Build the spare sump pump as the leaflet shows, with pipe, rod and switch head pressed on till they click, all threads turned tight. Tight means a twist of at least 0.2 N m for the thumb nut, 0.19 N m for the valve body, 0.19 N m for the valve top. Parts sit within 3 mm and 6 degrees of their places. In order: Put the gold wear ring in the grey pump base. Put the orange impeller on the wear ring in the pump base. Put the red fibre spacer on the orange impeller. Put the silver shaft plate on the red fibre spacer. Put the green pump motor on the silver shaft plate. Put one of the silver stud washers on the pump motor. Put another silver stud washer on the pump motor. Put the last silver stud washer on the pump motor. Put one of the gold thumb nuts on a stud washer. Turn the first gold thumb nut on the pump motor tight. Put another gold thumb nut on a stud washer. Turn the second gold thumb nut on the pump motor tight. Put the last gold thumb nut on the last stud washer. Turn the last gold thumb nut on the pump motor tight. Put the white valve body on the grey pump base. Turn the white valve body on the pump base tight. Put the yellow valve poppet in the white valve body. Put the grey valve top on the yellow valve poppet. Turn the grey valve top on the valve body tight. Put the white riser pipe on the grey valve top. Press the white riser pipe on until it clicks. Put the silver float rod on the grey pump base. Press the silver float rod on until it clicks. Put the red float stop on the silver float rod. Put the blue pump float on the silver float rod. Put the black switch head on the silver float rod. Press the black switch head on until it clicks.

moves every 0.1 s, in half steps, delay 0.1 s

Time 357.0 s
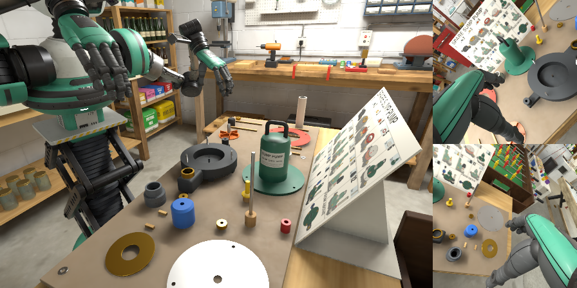C526 R449528374501600500575499433096t515488623i521606624m504606625r487607622l472604602e358511354 L498553465500600500425500566096t515512623i521394624m504394625r487393622l472396602e473563541

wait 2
L502498495500502500500
L505494487500504500500
L507492477500508500500
L511490468498510501500
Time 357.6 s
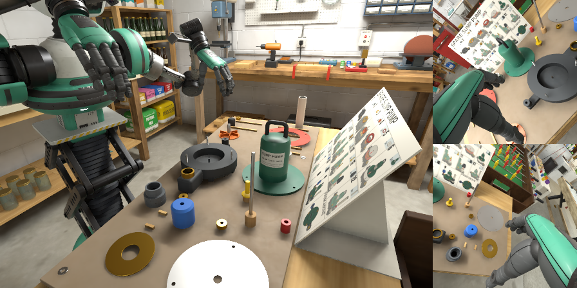C526 R449528374501600500575499433096t515488623i521606624m504606625r487607622l472604602e358511354 L499552462500600500427500569096t515512623i521394624m504394625r487393622l472396602e475561540

L515486462499512503500
L519484460501514502500e527470483
L522482458500514500500e528460484
L525482459500512500500e526458485
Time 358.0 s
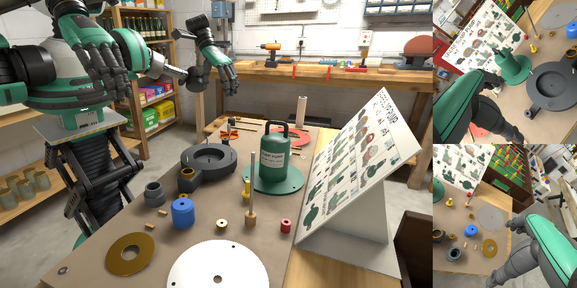C526 R449528374501600500575499433096t515488623i521606624m504606625r487607622l472604602e358511354 L504549453499600501434498575096t515512623i521394624m504394625r487393622l472396602e481555535

L530480461500508500500e524454486
L536478465500506500500e523448487
L543478473502504499500e519446493
L549476481e514446498
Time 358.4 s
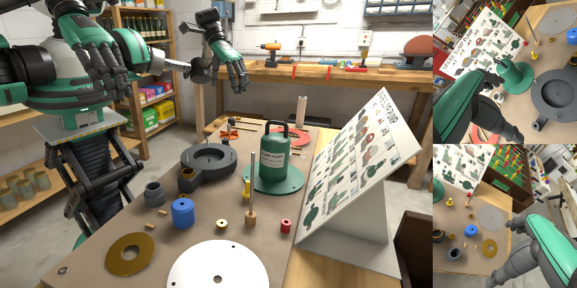C526 R449528374501600500575499433096t515488623i521606624m504606625r487607622l472604602e358511354 L512544446498600503438497579096t515512623i521394624m504394625r487393622l472396602e486544532

L552476488e511446504
L551476496499496498500e507452505
L553478504498494496500e503458507
L551478509496492497500e500464509
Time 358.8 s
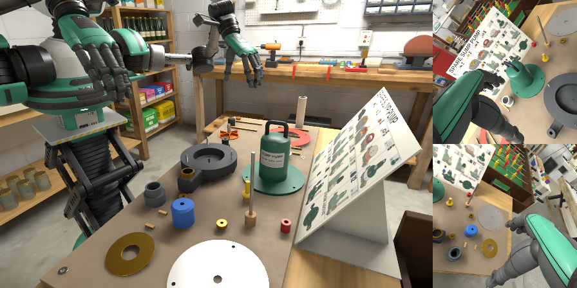C526 R449528374501600500575499433096t515488623i521606624m504606625r487607622l472604602e358511354 L523539445499600503437497577096t515512623i521394624m504394625r487393622l472396602e488533533

L546480513497492499500e500468509
L540482514497492499500e498472510
L533486513497494499500e497482508
L524486508497496499500e498484505
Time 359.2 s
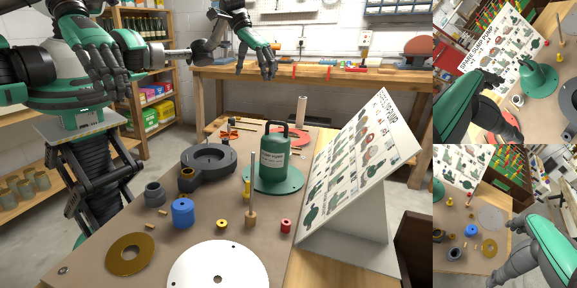C526 R449528374501600500575499433096t515488623i521606624m504606625r487607622l472604602e358510354 L532535448499600501433499574096t515512623i521394624m504394625r487393622l472396602e488527534

R498500501 L512494506
L504498503499498498500
hold
hold
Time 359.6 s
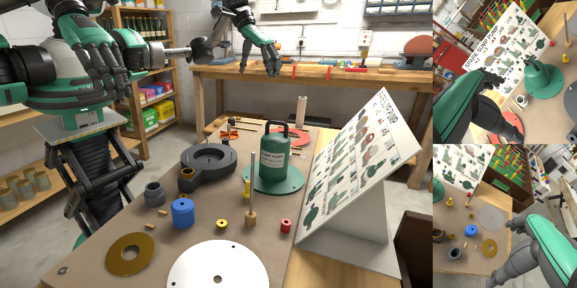C526 R449528374501600500575499433096t515488623i521606624m504606625r487607622l472604602e358511354 L534535449500600500432500573096t515512623i521394624m504394625r487393622l472396602e488526535

hold
R501502502502500499500
R504504509508500498500
R509510518516500497500e500500500
R515514526523500493500e500502500
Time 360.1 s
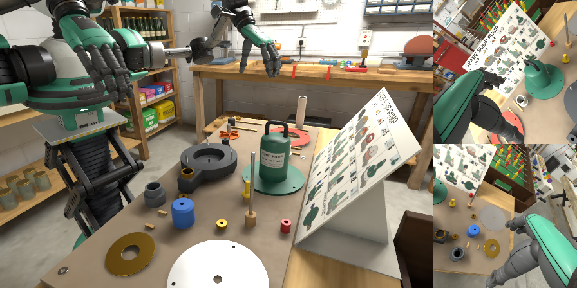C526 R450529376502600506575503434096t515488623i521606624m504606625r487607622l472604602e358511354 L534535449500600500432500573096t515512623i521394624m504394625r487393622l472396602e488527535

R519516535531500492500e502508499
R522516547540502490500e499508498
R525514557548504490500e499508498
R527510562559508489500e496512497
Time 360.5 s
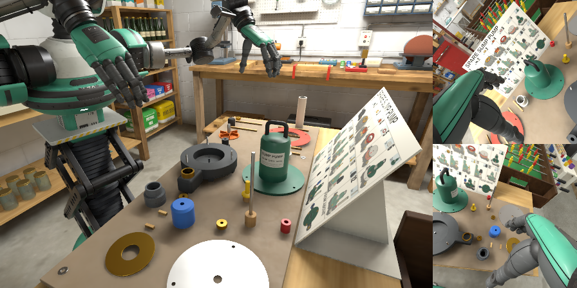C526 R454532388508594534574517436096t515488623i521606624m504606625r487607622l472604602e358513353 L534535449500600500432500573096t515512623i521394624m504394625r487393622l472396602e488527535

R530502568568512490500e496514497
R532492571578516492500e498520496
R533476569588522494500e498522496
R536462558596528496500e494520496
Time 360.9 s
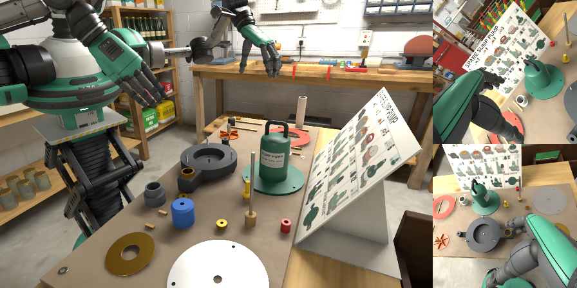C526 R461529405518560578569549446096t515488623i521606624m504606625r487607622l472604602e358516353 L534535449500600500431500573096t515512623i521394624m504394625r487393622l472396602e488527535

R542446542605534501500e494522496
R547434520614540506500e496524497
R551430491619544512500e496526497
R557430457625548516500e495522498
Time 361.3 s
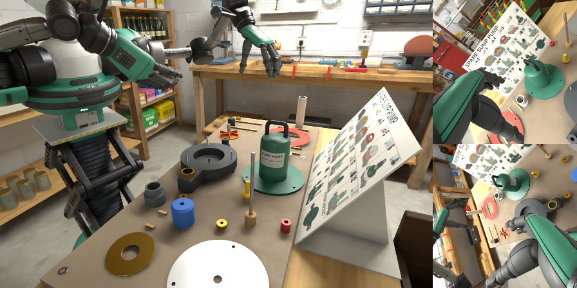C526 R472513410542488590554583486096t515488623i521606624m504606625r487607622l472604602e358521352 L534534449500600500432500573096t515512623i521394624m504394625r487393622l472396602e488526535

R561444420631552519500e495526498
R560464385634554525500e490528498
R554492363636554530500e493524499
R544516364637552532500e496516500
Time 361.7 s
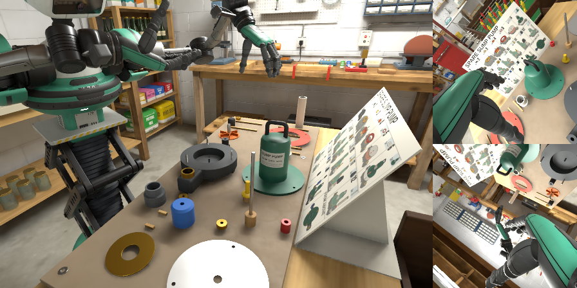C526 R487503386576439524543574551096t515488623i521606624m504606625r487607622l472604602e357526352 L534534449500600500432500573096t515512623i521394624m504394625r487393622l472396602e488526535

R533530387633548532500
R521532419626542531500
R504522438619538525500
R483512426611542520500e488476499
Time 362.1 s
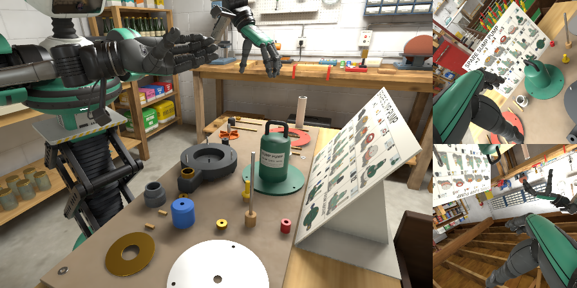C526 R493510364584474452553519582096t515488623i521606624m504606625r487607622l472604602e357523352 L534535449500600500432500573096t515512623i521394624m504394625r487393622l472396602e488526535

R454508394605550516500e472484498
R425510365601556512500e456496497
R400516355597560509500e444498498
R383526365591560510500e440504500
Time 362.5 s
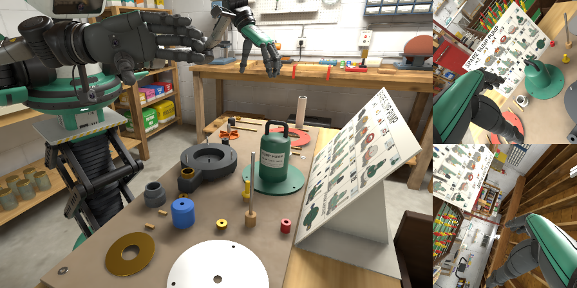C526 R478515335557533425582472550096t515488623i521606624m504606625r487607622l472604602e348522351 L534535449500600500432500573096t515512623i521394624m504394625r487393622l472396602e488527535

R373528392586556508500e439508502
R373534423584550509500e444508504
R377528450579542509500
R383524474572536508500
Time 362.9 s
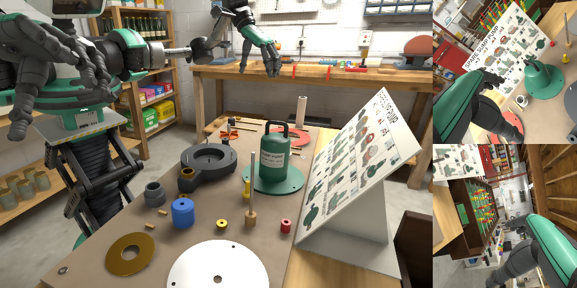C526 R450524317527580446593465495096t515488623i521606624m504606625r487607622l472604602e335523352 L534535449500600500432500573096t515512623i521394624m504394625r487393622l472396602e488527535

R389516491566534508500
R401510501560532509500e470502508
R418504506549528510500e478504506
R436502506538526511500e488500503
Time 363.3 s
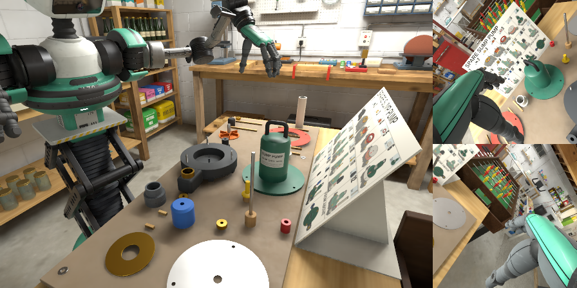C526 R428528317512598482590481460096t515488623i521606624m504606625r487607622l472604602e327523354 L534534449500600500432500573096t515512623i521394624m504394625r487393622l472396602e488526535

R452500505528524511500e500498500
R463498502519522511500e502498499
R471498500514518511500e508498498
R478498500511514508500
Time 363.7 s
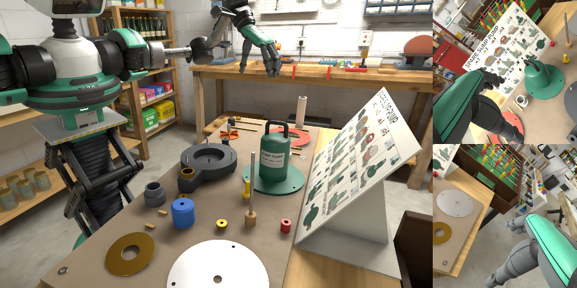C526 R419528318502600497583496444096t515488623i521606624m504606625r487607622l472604602e327523354 L534535449500600500432500573096t515512623i521394624m504394625r487393622l472396602e488526535

R487498500506510504500
R491504500504506503500
hold
hold
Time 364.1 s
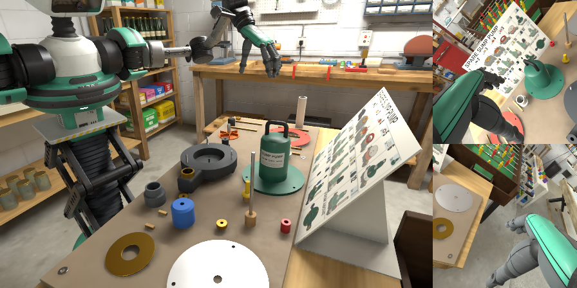C526 R416528318500600500580500440096t515488623i521606624m504606625r487607622l472604602e327523354 L534535449500600500432500573096t515512623i521394624m504394625r487393622l472396602e487526535

hold
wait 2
Ri499500500m500491500r500498500
Ri497500500m500470494r500475500l501490505
Ri495500500m501447474r501445484l504460505
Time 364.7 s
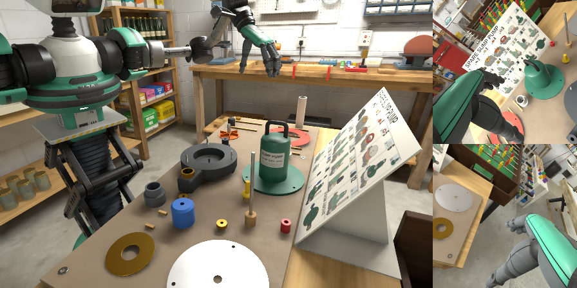C526 R417528318500600500580500440096t515488623i520606624m504595625r487600622l472603603e327523354 L534535449500600500432500573096t515512623i521394624m504394625r487393622l472396602e487526535

Ri495500500m502449453r502440459l507438484
Rm502469457r502461446l506447457
Rl503475456
Rm501499492l500497472
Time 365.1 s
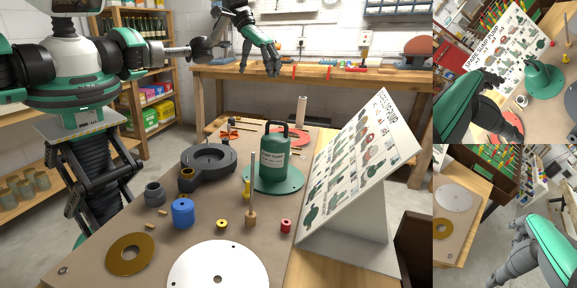C526 R417528318500600500580500440072t515488623i515605624m506544577r490540570l479537570e327523354 L534535449500600500432500573096t515512623i521394624m504394625r487393622l472396602e487526535

Rm500500498l500501493
Rm500500499l501500498
Rl501500498
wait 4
R501498502i500498501
R507498505t500506502i500488502
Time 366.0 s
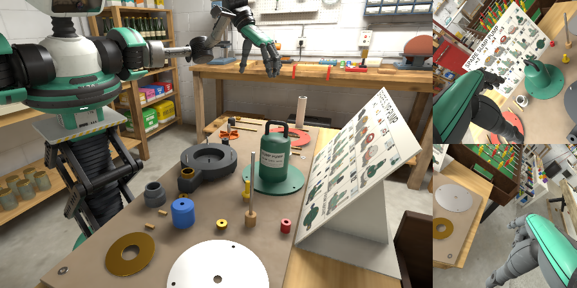C526 R417528318500600500580500440072t515488623i515605624m506544574r490540567l479539560e327523354 L534535449500600500432500573096t515512623i521394624m504394625r487393622l472396602e487526535

R515504513502502499500t500511501i500483499
R528532522504502500500t500511501i500486497
R539564530504502500500t500511500i500490490
R543582535504504498500t500509496i501490484
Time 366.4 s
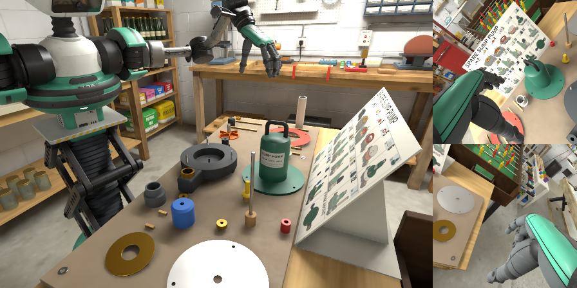C526 R421533322500600502579501439052t515499625i515588623m506544574r490540567l479539560e329524353 L534534449500600500432500573096t515512623i521394624m504394625r487393622l472396602e487526535

R541588536505504497500t500511489i501489486
R541590536t500512483i500497493
R541590534504502498500t500509486i500497498
R541590534504502498500t500504498i501497499r500500499l500500499
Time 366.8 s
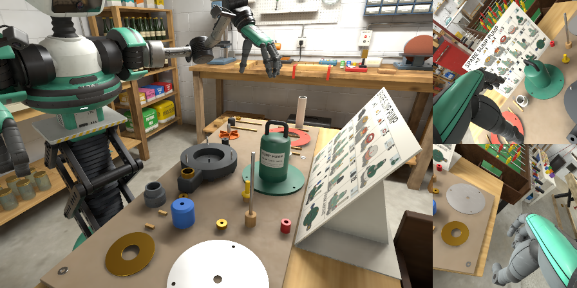C526 R430552330501600505578502438032t516514612i516577608m506544574r490540567l479539560e330530353 L534535449500600500432500573096t515512623i521394624m504394625r487393622l472396602e487526535

R540590532504502498500t500512501i502486495m500500497r500500497l500500498e516522497
R540592532504502498500t500502498i500499500m500500499r501500500l500500499e521522497
R539592530504502498500t501508495i501494499m500500499r500500499l500500499
R539592530504502498500t501496496i499507502m500500502r500500501l500500501
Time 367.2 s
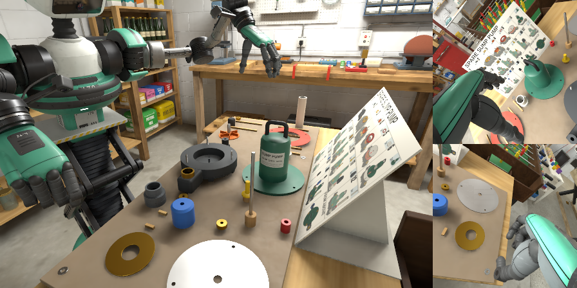C526 R439572337502600508577504436021t516521609i517570606m506544573r490540565l478539559e335536353 L534535449500600500431500573096t515512623i521394624m504394625r487393622l472396602e488526535

R534592530504502498500t500497499
R532590529504502498500m500500501
R529584524
R518566516
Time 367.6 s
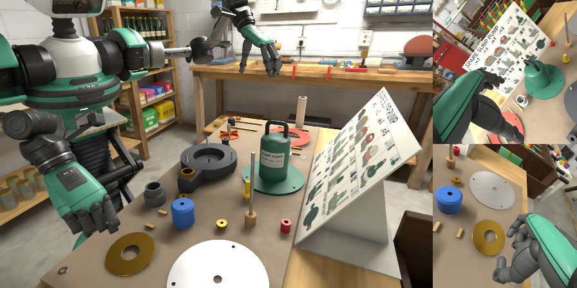C526 R447592344503599512576505436026t516519607i516575607m506544574r490540566l478539560e341544354 L534534449500600500432500573096t515512623i521394624m504394625r487393622l472396602e488526535

R508542507501502497500e507510501
R501520502
R500504500500500500500
hold
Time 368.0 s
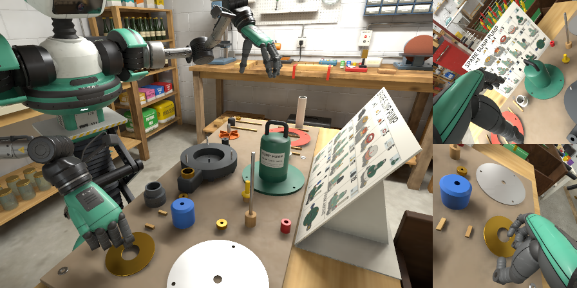C526 R449600345504599512576505435026t516518607i516575607m506544574r490540566l478539560e342546354 L534535449500600500432500573096t515512623i521394624m504394625r487393622l472396602e488526535

hold
R500504500499500498500
R503512501497500499500
R503522501497500499500
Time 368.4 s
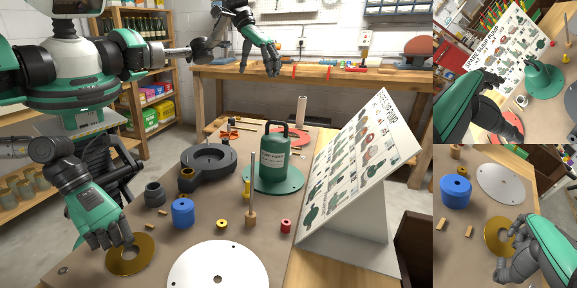C526 R449601345504599511576504435026t516518607i516575607m506544574r490540566l478539560e342546354 L534535449500600500432500573096t515512623i521394624m504394625r487393622l472396602e488526535

R503528501
R500526500
R500518500
hold
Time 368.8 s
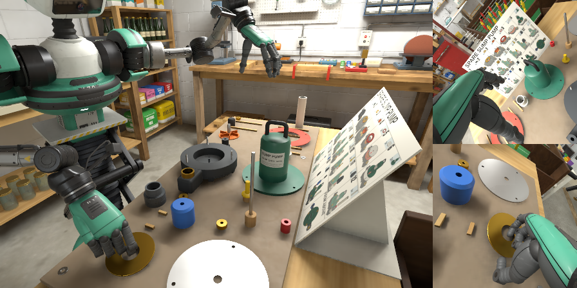C526 R449606345504599511576504435026t516518607i516575607m506544574r490540566l478539560e343548354 L534535449500600500432500573096t515512623i521394624m504394625r487393622l472396602e488526535

R498502501
Rt500503500i500498501
Rt501505500i500495501
hold
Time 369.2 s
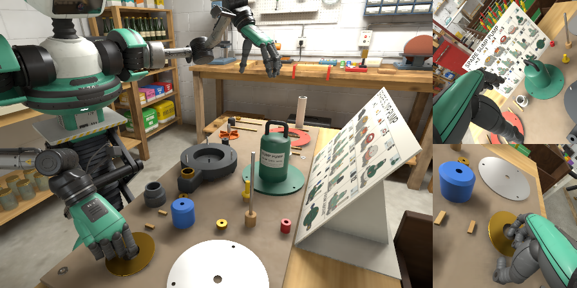C526 R449607346505599511576503435024t516520607i516574608m506544574r490540566l478539560e343548355 L534535449500600500432500573096t515512623i521394624m504394625r487393622l472396602e488526535

Ri501495500
Ri501494500
hold
Rt500503500
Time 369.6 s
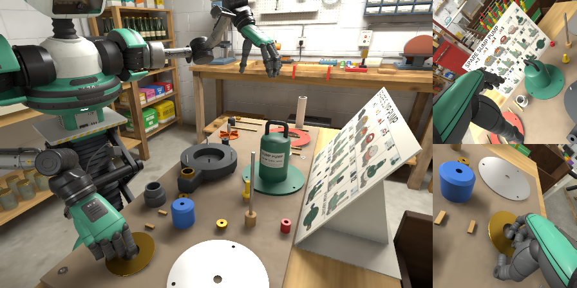C526 R449607346505599511576503435017t517523607i517568608m506544574r490540566l478539560e343548355 L534535449500600500432500573096t515512623i521394624m504394625r487393622l472396602e488526535

Rt500500499i500499499
Rt500503499i500496498m500500499r500501499l501500499
Rt500505498i501494497m500500497r500500497l501500497
Rt500506498i501493497
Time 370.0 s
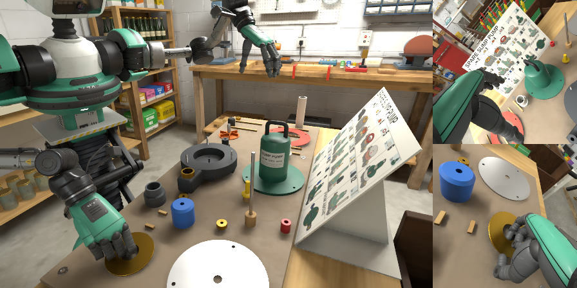C526 R449607345505599511576503435016t517524606i517566608m506544574r490540565l479539559e343548355 L534535449500600500432500573096t515512623i521394624m504394625r487393622l472396602e488526535

Rt501507498i502492497m500500497r500500497
Ri501492497m500500497r500500497l501501497
Rm500500497
Rm500500497r500500497
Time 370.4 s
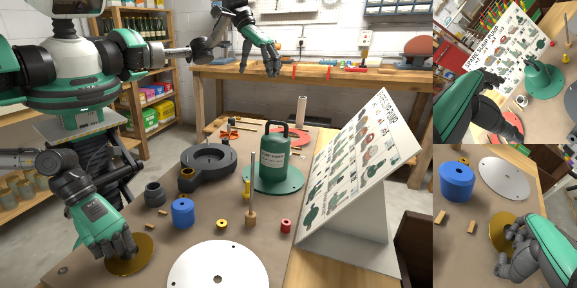C526 R449607345505599511576503435013t517526606i518565607m506544570r490540561l479539555e343548355 L534535449500600500432500573096t515512623i521394624m504394625r487393622l472396602e488526535

Rm500500497r500501497l500500498
hold
Rm500500497r500501498l500500498
hold
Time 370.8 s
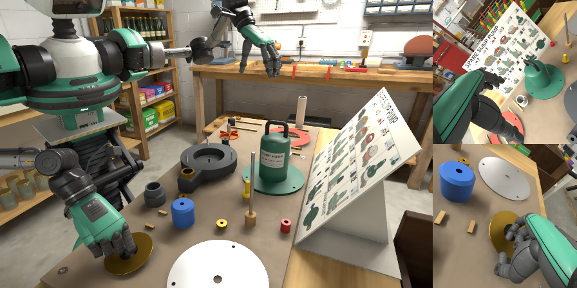C526 R449607346505599511576504435012t517527607i518565607m506544566r490541558l479540553e343548354 L534535449500600500432500573096t515512623i521394624m504394625r487393622l472396602e488526535

Rt500506497i501492497m500500497r500501498l500501499
R500494500t500507496i501491496m500501498l500501499
R500488500r499501499
R500478500i502490496r499501499l500501499
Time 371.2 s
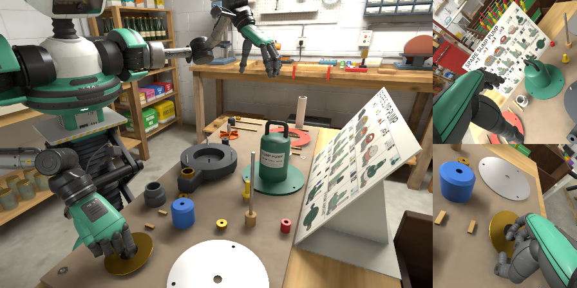C526 R449606346504599511576504435012t517527607i517565608m506544563r490542557l478541552e343548354 L534535449500600500432500573096t515512623i521394624m504394625r487393622l472396602e488526535

R500472500t500505498i501492497
R500474500t500501499i501495498m500500501r500501501l500500501
R500480500m500500503r500500503l501499502
R500488500
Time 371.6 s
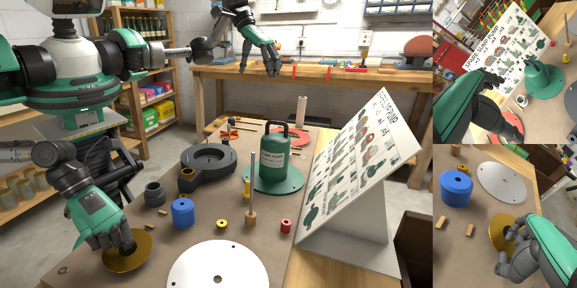C526 R449602345504599511576504435012t517527606i517565608m506545563r490542557l478541551e342547354 L534535449500600500432500573096t515512623i521394624m504394625r487393622l472396602e488526535

Rm500499504r500499503l501499503
hold
hold
R502488504
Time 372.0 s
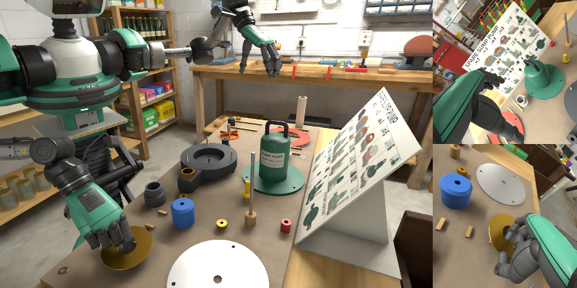C526 R449601345504599511576504435012t517527606i518565608m506544568r490542560l479540555e342546354 L534535449500600500432500573096t515512623i521394624m504394625r487393622l472396602e488526535

R507476510
R517464525498498501500
R528456544499498503500
R539454563502500504500e547490497
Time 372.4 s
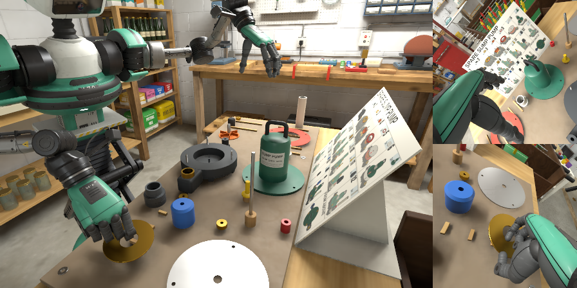C526 R452595349504599510577504436012t517527606i518565608m506544568r490541560l479540555e346545354 L534535448500600500432500573096t515512623i521394624m504394625r487393622l472396602e488526535

R547458580502500504500e562492499
R549464585502500504500e571498504
R548472588502500504500e576500510
R549476589503500505500e578498516
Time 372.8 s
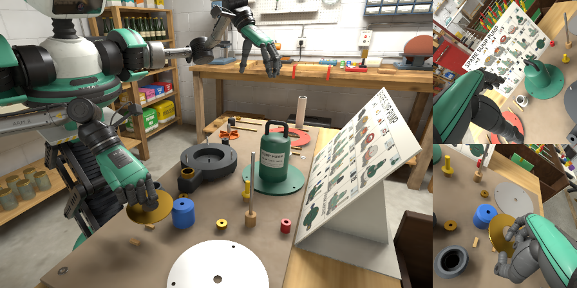C526 R461587367501599512576507436012t517527606i518565608m506544568r490541560l479540555e360545355 L534535449500600500431500573096t515512623i521394624m504394625r487393622l472396602e488527535

R548478592503500505500e581498521
R548482592503500505500e582498527
R548486592500498504500e582498532
R547490593501500506500e581496539
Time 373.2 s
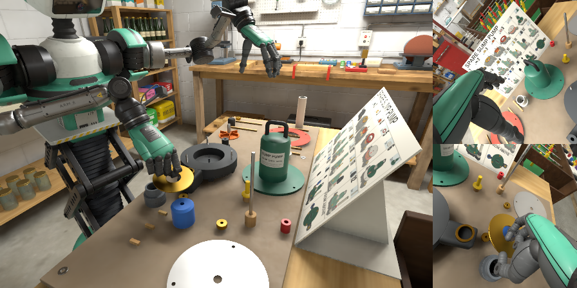C526 R471583387497599514576511436012t517527606i518565608m506544568r490541560l479540555e378544361 L534535449500600500432500573096t515512623i521394624m504394625r487393622l472396602e488526535

R545492594503500505500e579496544
R545492594503500505500e575494551
R543496595503500505500e573496556
R541498596503500505500e570494562
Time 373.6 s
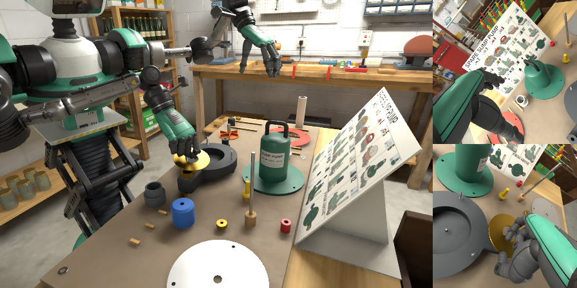C526 R480582408491598515575516436012t517527606i518565608m506544568r490541560l479540555e395543372 L534535449500600500432500573096t515512623i521394624m504394625r487393622l472396602e488526535

R539504595503498507500e564496565
R533512584503498505500e553492561
R526520568502500504500e540482547
R517518541501500502500e525480528
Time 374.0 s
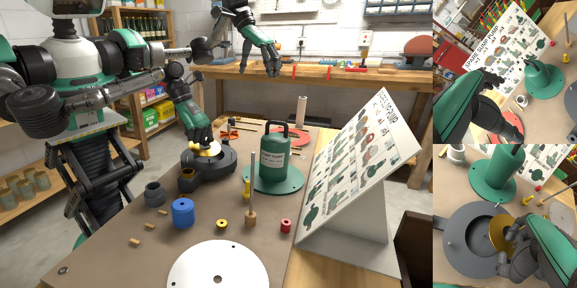C526 R487584426486598517575521437012t517527606i518565608m506544568r490541560l479540555e405542383 L534535449500600500432500573096t515512623i521394624m504394625r487393622l472396602e488527535

R507518519e511490513
R502510504502500499500e504496503
R500502500
hold
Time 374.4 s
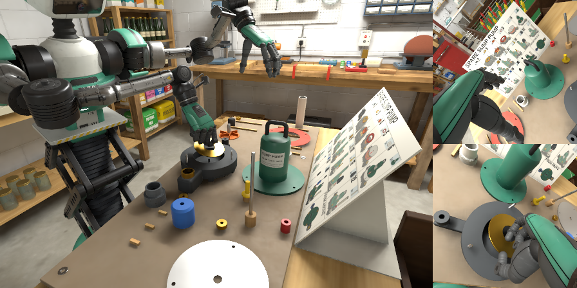C526 R489588432485597518575523437012t517527606i518565608m506544568r490541560l479540555e408539387 L534535449500600500432500573096t515512623i521394624m504394625r487393622l472396602e488526535

hold
R498504501
R496512502499502498500e499494498
R497514499e501488497
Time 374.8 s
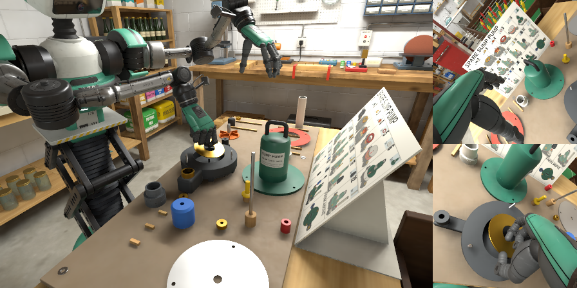C526 R489589432486597518574523437012t517527606i518565608m506544568r490541560l479540555e408539387 L534535449500600500432500573096t515512623i521394624m504394625r487393622l472396602e488526535

R499510498e504486498
R498512501
R500512500
R500520500
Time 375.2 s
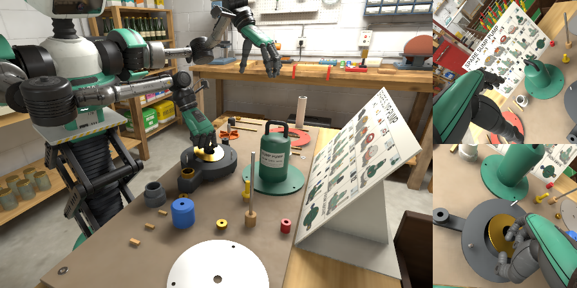C526 R489592432486597518574522437012t517527606i518565608m506544568r490541560l479540555e408538387 L534535449500600500431500573096t515512623i521394624m504394625r487393622l472396602e488526535

R500524500t499500500m500500501r500500501
R498520501
R498516501i501496498
Rt500501499i500499499m500500499r500500499
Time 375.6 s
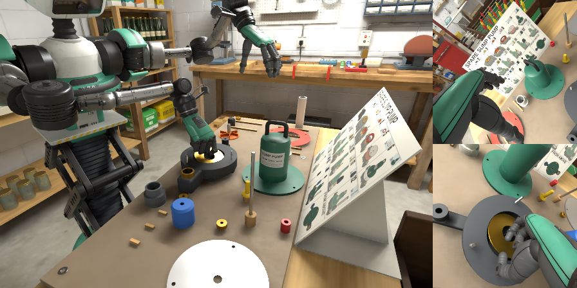C526 R489597432486597518574522437012t517527607i518565608m506544569r490542561l479540555e408541387 L534535449500600500432500573096t515512623i521394624m504394625r487393622l472396602e488526535

Rt501500500i500501500m500500499
Rt501499500i500502500
Rt501498500i500502500
Rt500497500i500503500
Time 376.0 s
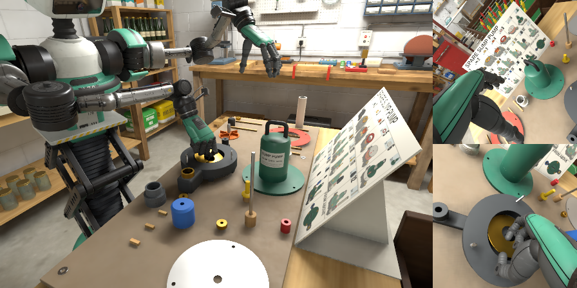C526 R489597432486597518574522437014t517526606i518567609m506544568r490542560l479540555e408541387 L534535449500600500432500573096t515512623i521394624m504394625r487393622l472396602e488526535

Rt499494500i499507499m500500501r500500501l500500501
Rt499494500i499509498m500500504r500499503l500500502
Ri499506499m500500505r500498503l500499503
Ri500501500m500500504r500499503
